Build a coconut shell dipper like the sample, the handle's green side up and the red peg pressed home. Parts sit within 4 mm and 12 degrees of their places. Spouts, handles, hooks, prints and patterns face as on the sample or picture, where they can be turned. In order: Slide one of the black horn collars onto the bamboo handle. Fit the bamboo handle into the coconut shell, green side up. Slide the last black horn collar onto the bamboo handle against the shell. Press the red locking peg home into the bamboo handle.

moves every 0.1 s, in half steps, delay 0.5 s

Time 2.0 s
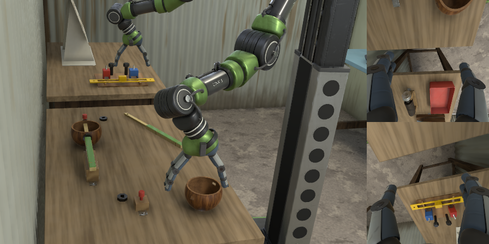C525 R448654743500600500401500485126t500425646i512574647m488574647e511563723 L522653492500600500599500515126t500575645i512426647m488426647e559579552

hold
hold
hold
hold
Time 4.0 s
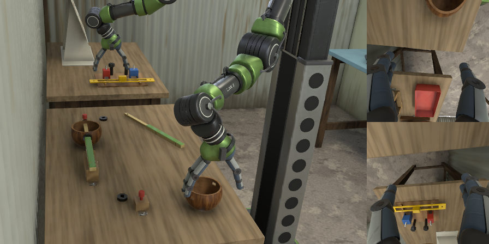C525 R429659736500600500404500473126t500425646i512574647m488574647e491566723 L532659495500600500596500527126t500575645i512426647m488426647e562582561

R506550500e498550499 L502550501e497550497
R504550501e498550499 L502550501e498550499
R504544501e508564498 L501544502e498552499
R504532501e514568498 L502532501e498548501
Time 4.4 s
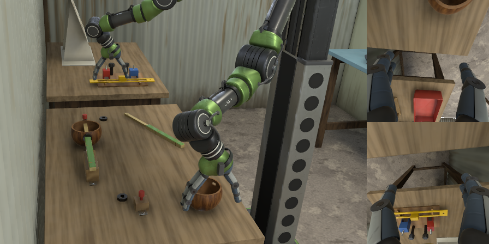C525 R429669736500600500404500473126t500425646i512574647m488574647e488572723 L532669495500600500596500527126t500575645i512426647m488426647e562591560

hold
L502504501
hold
hold
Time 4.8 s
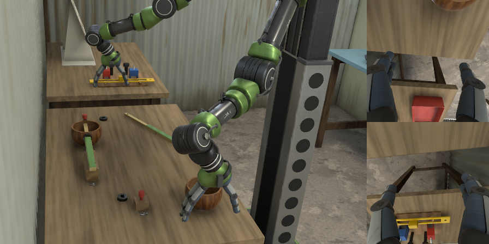C525 R429678736500600500404500473126t500425646i512574647m488574647e488581723 L532678495500600500596500527126t500575645i512426647m488426647e562600560

R499500498499506504500t500506500i500494500m500494500 L489498505499506502500t500493500i500507500m500507500
R495500495500512508500t500512500i500488500m500488500 L472494512496514507500t500488500i500512500m500512500
R489502491500522515500t500511500i500489500m500489500 L448486522493526512500t500489500i500511500m500511500
R484504488499530519500t500511499i500490499m500490499 L427478537492536517500t500489500i500511500m500511500
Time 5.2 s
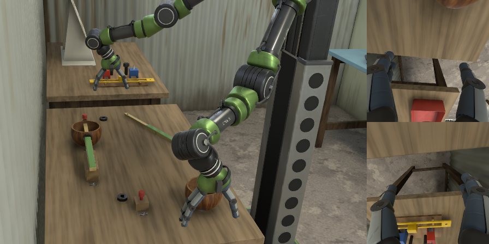C525 R429681736500600500404500473126t500425646i512574647m488574647e491591723 L532681495500600500596500527126t500575645i512426647m488426647e562606561

R483504482498538523500t500511499i500489499m500489499 L408472556490548517500t500489500i500511500m500511500
R480502481496544524500t500511500i500489500m500489500 L396468576491556519500t500489500i500511500m500511500
R484498478496548524500t500512500i500488500m500488500 L394466597492564517500t500489500i500511500m500511500
R485494477494550524500t500513500i500487500m500487500 L399466615494568514500t500489500i500511500m500511500
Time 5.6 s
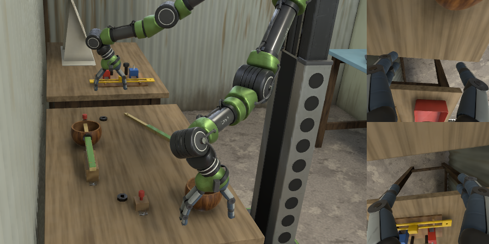C525 R428681735498600500403498477114t500434646i512564647m488564647e491591723 L529680496498600499597502523113t500566646i512436647m488436647e562607562

R489490474492550523500t500512500i500488500m500488500 L409472629496568509500t500489500i500511500m500511500
R493486473491550521500t500512500i500488500m500488500 L421476638499568504500t500489500i500511500m500511500
R496482472490550517500t500504500i500497500m500497500 L434484645501568498500t500489500i500512500m500512500
R500480469490550515500t500516497i500487498m500487498 L444490650503568495500t500497499i500503499m500503499
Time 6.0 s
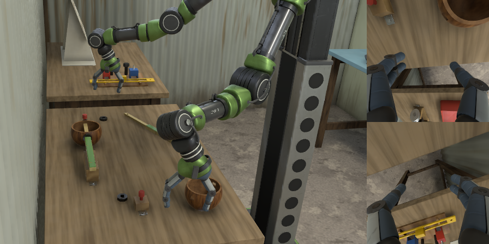C525 R424682732485599501401485498087t500447645i512552647m488552647e497597723 L513676505488599496599512495087t500553646i512448647m488448647e561611571

R505478465487552512500t500502500i500499500m500499500 L453498656502566493500t500484497i500512498m500512498
R508478462486552510500t500515497i500488498m500488498 L460504658502566493500t500497500i500501500m500501500
R511476458485552506500t500497501i500501501m500501501 L467508660502566493500t500485497i500512498m500512498
R514476453484552502500 L473510661502566493500t500502501i500500501m500500501
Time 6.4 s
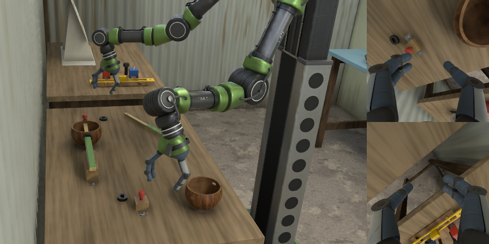C525 R422680728474596503407474527058t500462646i512537647m488537647e504604722 L498671526482598500589516458061t500539646i512462647m488462647e561617584

R518478443482552496500 L480512661503566495500
R518484435481550493500 L484514662501566498500
R519488424480550489500 L490516662502568499500
R520494420479548485500 L492516662501568502500
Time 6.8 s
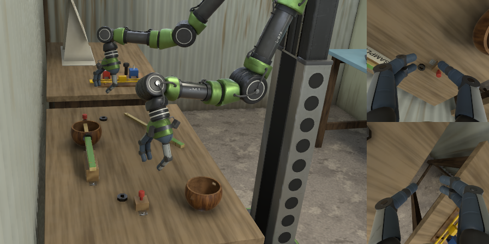C525 R422677722468595506422471555039t500473644i512529645m488529645e511609721 L489671552488599506567513427043t500529645i512470646m488470646e563620594

R519502416479548483500 L496518661501568504500t500501500
R515510419480548481500 L499516662499568504500
R512520422485548481500 L501518663499568504500
R511526426488550480500 L501518663497570505500
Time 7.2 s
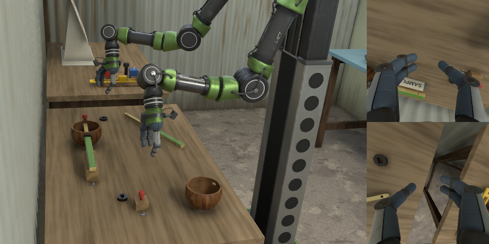C525 R424674713472596505441478578048t500467645i512532647m488532647e516613719 L485673578494599510536512407043t500530645i512470647m488470647e566622603

R509532433491550482500 L503520663497568505500
R508536438493550483500 L505520662495568504500
R506534446496546485500 L506522660493566504500
R506530455499540488500 L505520656490564503500
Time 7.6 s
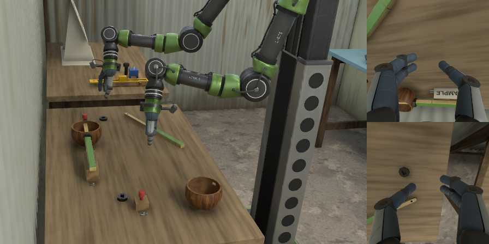C525 R427675699483599501464493593048t500467645i512532647m488532647e517614716 L484676605497599511497511401044t500531645i512470647m488470647e571624610

R505524465499530490500 L506518643490556503500
R504518476500522494500 L505514625490546503500
L505510594492534502500
R502504493 L503506565494524502500
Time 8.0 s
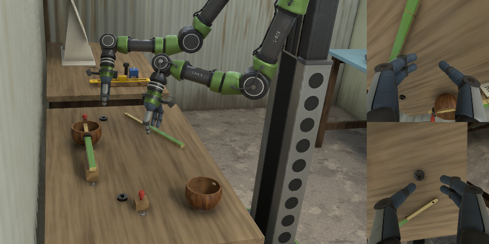C525 R429680688494600500491500600048t500467645i512532647m488532647e517613713 L483680632499600509459508409044t500531645i512470647m488470647e573624616

L502502537496514501500
R503498497
hold
hold
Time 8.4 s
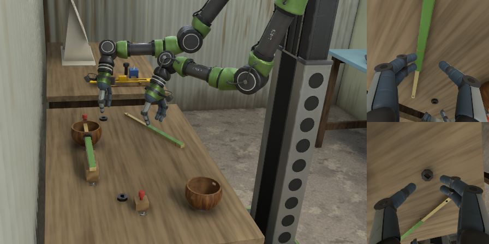C525 R429685683500600500509500600048t500467645i512532647m488532647e516613710 L484683656500600502433502426044t500531645i512470647m488470647e570622623

hold
hold
hold
R504496499 L503498497
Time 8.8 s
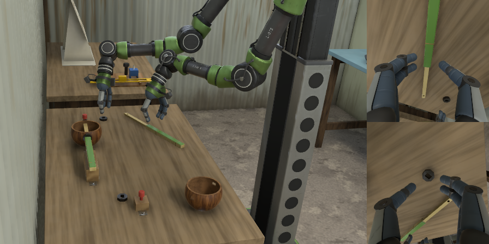C525 R429685682500600500510500600048t500467645i512532647m488532647e516612710 L484683662500600499427499432044t500531645i512470647m488470647e569621626

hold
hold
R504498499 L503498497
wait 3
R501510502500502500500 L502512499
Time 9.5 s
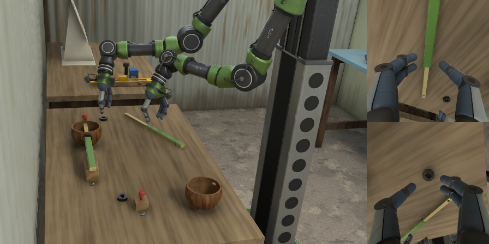C525 R430685682500600500510500600048t500467645i512532647m488532647e516613710 L484683662500600500427500432044t500531645i512470647m488470647e569621626

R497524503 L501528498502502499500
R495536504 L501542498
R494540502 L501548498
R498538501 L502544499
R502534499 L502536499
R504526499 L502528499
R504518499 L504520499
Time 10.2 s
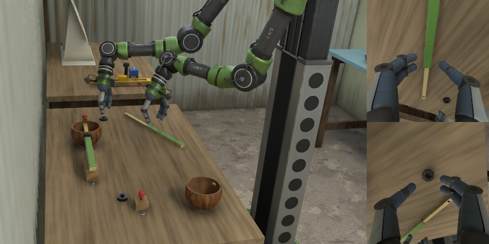C525 R430686682500600500510500599048t500467645i512532647m488532647e516612710 L484685662500600500427500432044t500531645i512470647m488470647e569621626

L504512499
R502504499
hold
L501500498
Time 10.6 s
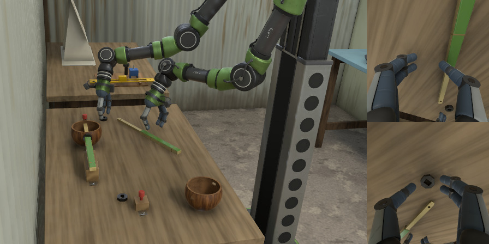C525 R429693683500600500511500599048t500467645i512532647m488532647e512610710 L484693662500600500426500432044t500531645i512470647m488470647e568621627

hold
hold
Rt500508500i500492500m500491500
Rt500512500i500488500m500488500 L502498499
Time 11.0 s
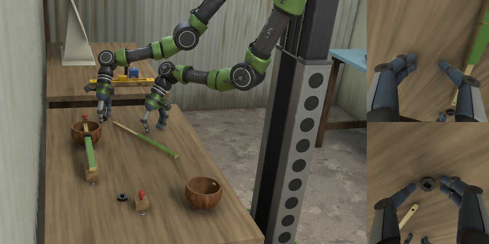C525 R429696683500600500511500599048t500467645i512532647m488532647e511610710 L484695662500600500426500432044t500531645i512470647m488470647e568621627

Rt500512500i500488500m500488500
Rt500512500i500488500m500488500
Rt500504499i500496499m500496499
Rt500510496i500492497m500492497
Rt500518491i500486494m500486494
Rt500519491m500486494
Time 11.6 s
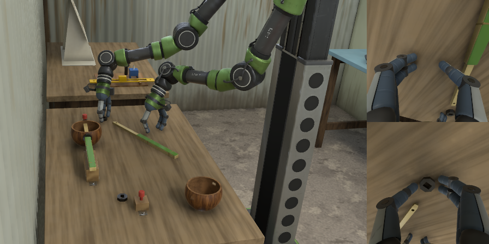C525 R429696683500600500511500599036t500473645i512527647m488526647e511610710 L484696662500600500426500432044t500531645i512470647m488470647e567621627

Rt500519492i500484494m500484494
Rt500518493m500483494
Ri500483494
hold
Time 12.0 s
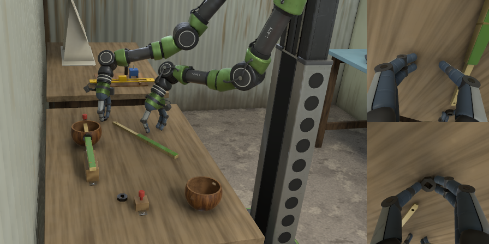C525 R429696683500600500511500599025t500479645i512521647m488521647e511610710 L484696662500600500426500432044t500531645i512470647m488470647e567621627

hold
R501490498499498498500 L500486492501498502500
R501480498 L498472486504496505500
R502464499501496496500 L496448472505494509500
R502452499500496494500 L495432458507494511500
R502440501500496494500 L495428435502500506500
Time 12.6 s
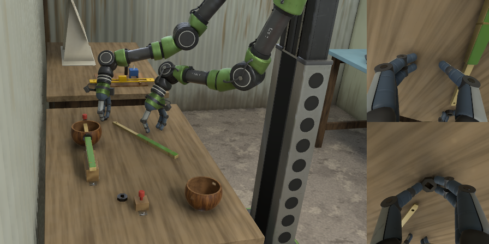C525 R429696683500600500511500599023t500481644i512521646m488521646e511610710 L484695662500600500426500432044t500531645i512470647m488470647e567621627

R502432501 L492436417496508499500
R505434503499500502500 L483462409492504494500
R506442500500502506500 L472488414494498491500
R506460498500504506500 L469506432498492492500
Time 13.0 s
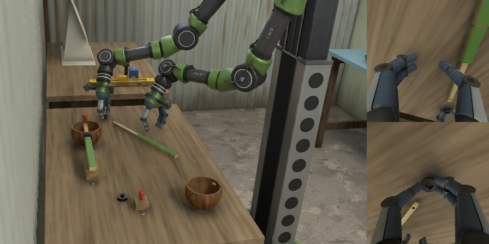C525 R428694683501600500510500600023t500481644i512521646m488521646e511610710 L483692660498600502427500431044t500531645i512470647m488470647e569622625

R501476496501506504500 L473512454501490496500
R501488496501504502500 L485510475
L493506489500496500500
hold
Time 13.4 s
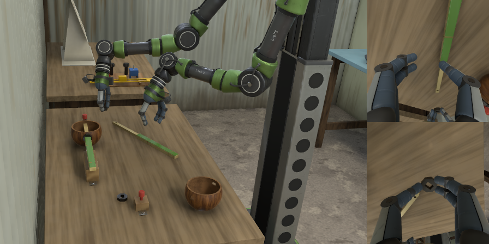C525 R429684683503600500508500600023t500481644i512521646m488521646e513611710 L482682648497600501426498432044t500531645i512470647m488470647e574623620

hold
hold
R502498499t500517494
L502500499
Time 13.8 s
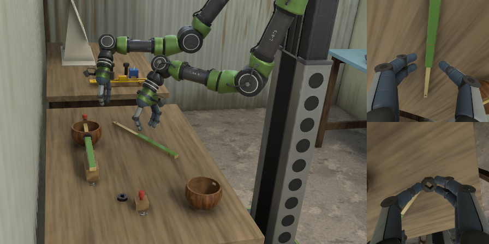C525 R429679683500600500511500599023t500481644i512521646m488521646e516613710 L477683639500600501430501429044t500531645i512470647m488470647e570623619

L502512499
L500526500498500501500
L500540500
L500546500
L502544499
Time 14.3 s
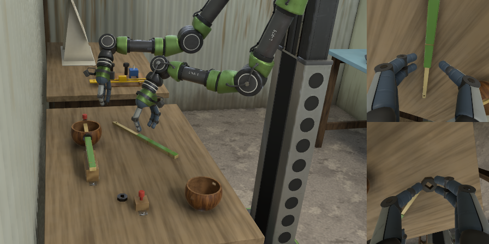C525 R429678683500600500511500599023t500481644i512521646m488521646e516613710 L477683639500600501430501429044t500531645i512470647m488470647e569623619

L504538499
L504528499
L502522499
hold
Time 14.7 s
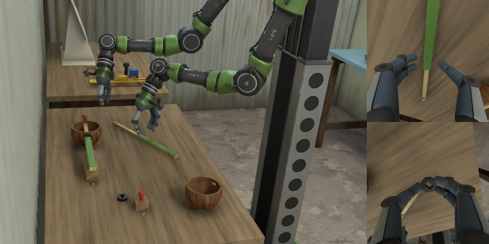C525 R429678683500600500511500599023t500480644i512520646m488520646e516613710 L476687639500600500430500429044t500531645i512470647m488470647e569622619

hold
hold
hold
Lt500496500i500505500m500505500
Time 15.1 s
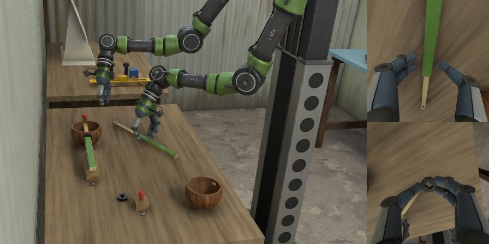C525 R429678683500600500511500599023t500480644i512520646m488520646e516613710 L477694639500600500430500429044t500531645i512470647m488470647e568622620

Lt500488500i500512500m500512500
Lt500488500i500512500m500512500
Lt500488500i500513500m500513500
Lt500497499i500503499m500503499
Lt500486494i500511496m500511496
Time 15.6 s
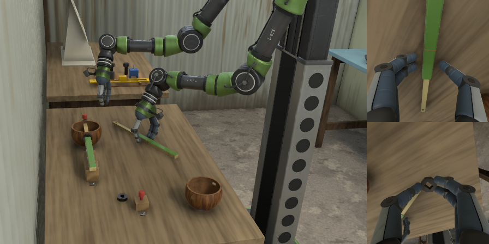C525 R429678683500600500511500599023t500480644i512520646m488520646e516613710 L476695639500600500430500429044t500531645i512470647m488470647e567622620

Lt500474486i500520490m500520490
Lt500467481i500527487m500527487
Lt500469482
Li500527487m500527487
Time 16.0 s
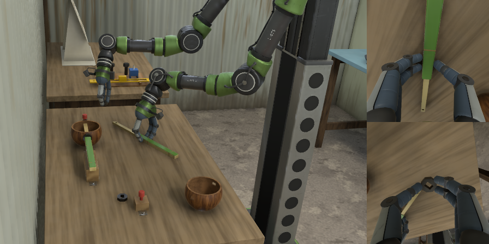C525 R429678683500600500511500599023t500480644i512520646m488520646e516613710 L476695639500600500430500429020t500519646i512482647m488482647e568622620

Lt500470483
hold
hold
R504482499 L503482497
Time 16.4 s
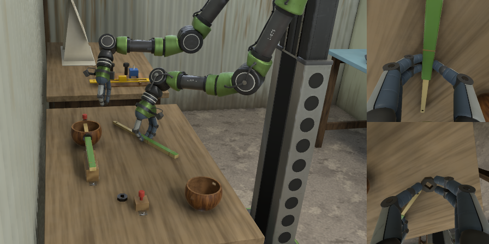C525 R429678683500600500511500599023t500480644i512520646m488520646e516613710 L476695639500600500430500429015t500516644i512483646m488483646e568622620

R509464494498500499500 L509464494
R524448481490500492500 L523442479
R541442466481498484500 L541426462
R557442451470498473500 L563416441
R565444443459496464500 L578410429
R572452437454496459500 L589412418
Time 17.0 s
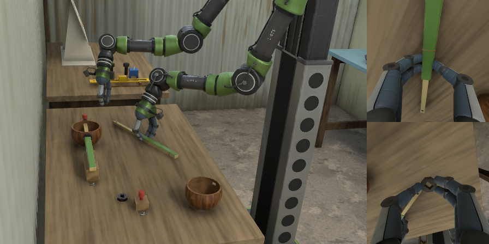C525 R429678683500600500511500599023t500480644i512520646m488520646e516613710 L476695639500600500430500429015t500516643i512483646m488483646e568622620

R574458436451496455500 L595416414
R576462436451496455500 L596420412
R576466436451496455500 L598424411
R577468433449496456500 L599426409
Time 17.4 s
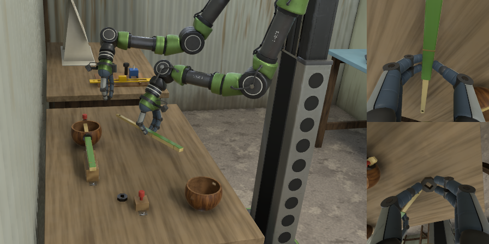C525 R434669678507599491510508599023t500480644i512520646m488520646e518614710 L482684634500600500430500429015t500516643i512483646m488483646e575624616

R579472431449496456500 L599428409
R579474431449496456500 L601430408
R579476431451496455500 L600434411
R580478430451496455500 L593440416t500471484i500528486
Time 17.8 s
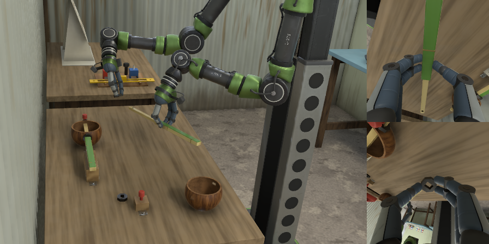C525 R447662667531589466513531594023t500480644i512520646m488520646e518614711 L497670620500600500430500429015t500516643i512483646m488483646e592626610

R580480430451496455500 L583448425
R580482430449496456500 L565460441
R580484428451496457500 L547472458
R577486431456498462500 L529484476
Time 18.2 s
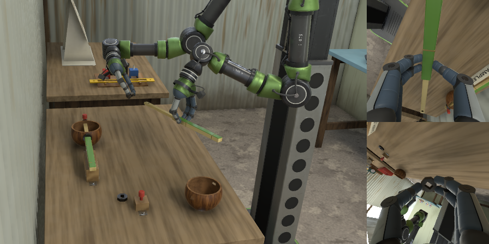C525 R460657656552565445522552583023t500480644i512520646m488520646e519615711 L513658605500600500430500429015t500516643i512483646m488483646e608625607

R570488437464498468500
R559490449475498478500
R545492461
R529496476
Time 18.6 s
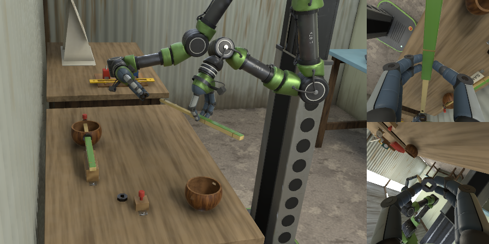C525 R473653644567532433535566567023t500480644i512520646m488520646e522616708 L527649593500600500430500429015t500516643i512484646m488483646e621622611

R516498489498500499500
hold
hold
hold
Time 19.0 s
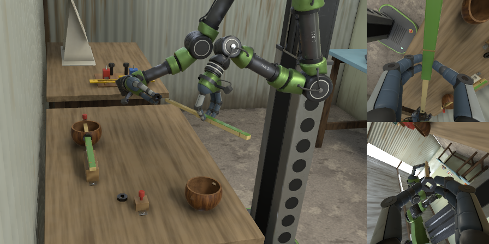C525 R485650633571504430548570552023t500480644i512520646m488520646e525617704 L531647590500600500430500429015t500516643i512484646m488483646e623622613

Lt500471485m500528486
hold
hold
hold
